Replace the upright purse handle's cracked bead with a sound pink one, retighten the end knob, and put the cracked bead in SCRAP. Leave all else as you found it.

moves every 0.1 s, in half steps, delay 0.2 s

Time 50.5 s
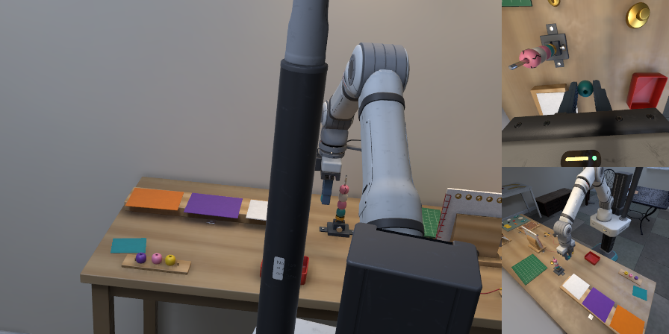C523 R557672584500600500492500400024e560561507

R496596497
R498576498
R500552500
R500532500
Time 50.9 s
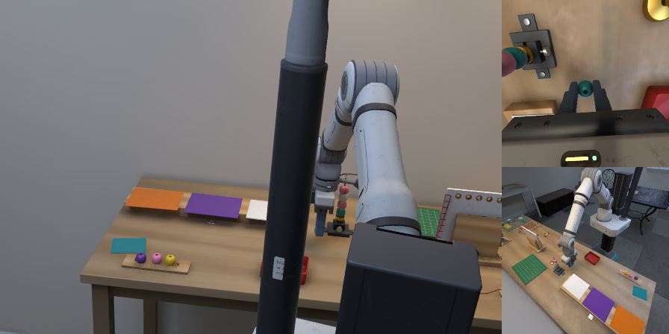C523 R556691583500600500492500400024e559570514

R500516500
hold
hold
R500500500500500500515
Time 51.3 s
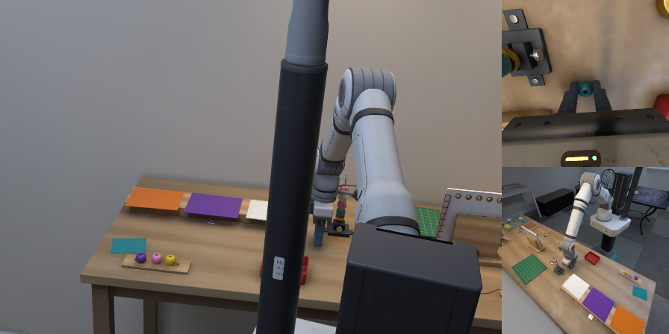C523 R556696583500600500492500400024e559572515

hold
R500498500
R500496498
R500486498
R500474500
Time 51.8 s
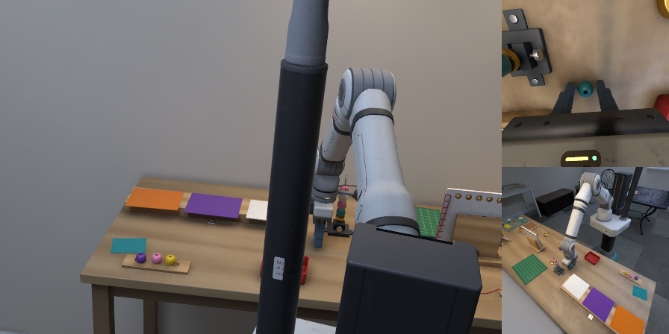C523 R556696583500600500492500400039e559572515

R502450500
R502428500
R502404502
R505390505
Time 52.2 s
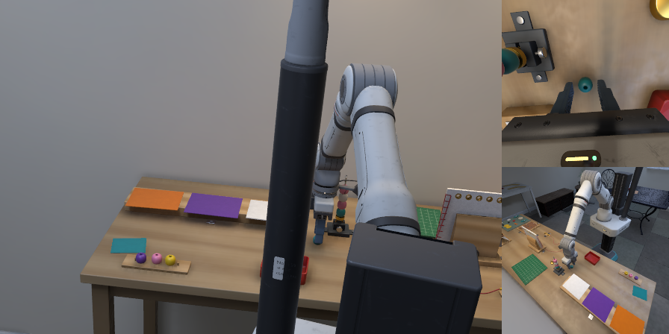C523 R556687583500600500492500400039e559567512

R509384509
R514386514
R521390524
R530400532
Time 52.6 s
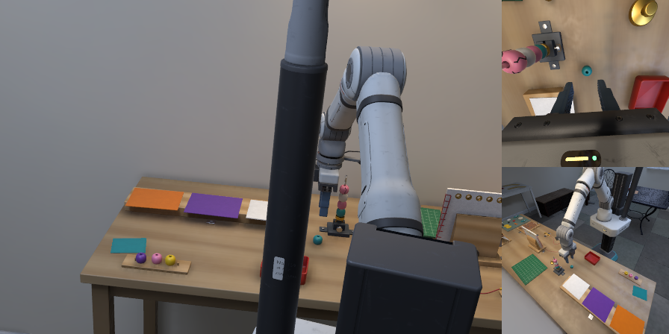C523 R558667584500600500492500400039e560558504

R540424545
R547452555
R547488557
R543516551
